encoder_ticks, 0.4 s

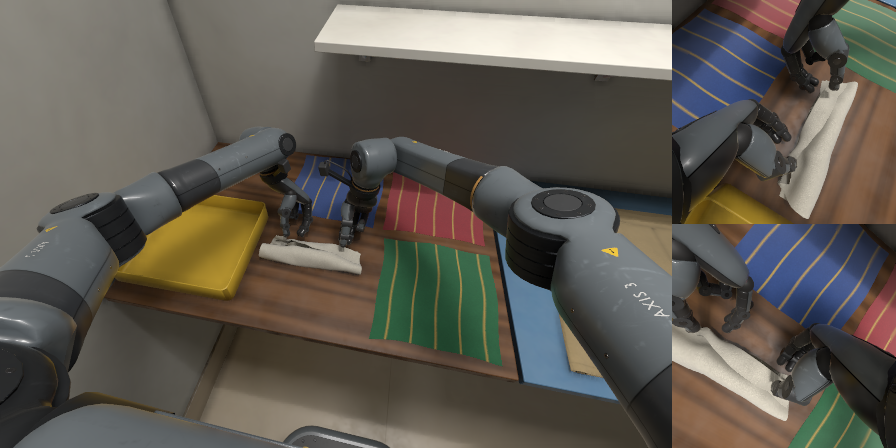R joints 78 12 -91 35 -76 69 -142, 558 82 41, -66 11 -75, 75 3 -66, 24, tips 17 26 123, 25 67 125, 6 67 125, -13 41 66. L joints 50 45 -53 69 91 -82 -1, 562 211 36, -68 -2 -73, -61 57 55, 29, tips 16 -26 124, 25 -67 124, 6 -77 126, -13 -40 66. Torso joints 677. Base. Head 11 50. Camera 125 15 627, 62 13 -77, 20 -98 0
2935,2183,1017,2452,1180,2836,430,24,17,26,123,25,67,125,6,67,125,-13,41,66,2622,2558,1446,2836,3084,1118,2041,29,16,-26,124,25,-67,124,6,-77,126,-13,-40,66,677,0,0,2048,2178,2622

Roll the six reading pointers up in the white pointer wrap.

2957,2219,1017,2517,1166,2824,469,25,17,25,124,25,68,125,6,67,125,-14,40,66,2622,2605,1439,2910,3085,1146,2082,25,16,-26,124,26,-68,124,6,-69,124,-13,-40,66,677,0,0,2048,2178,2623
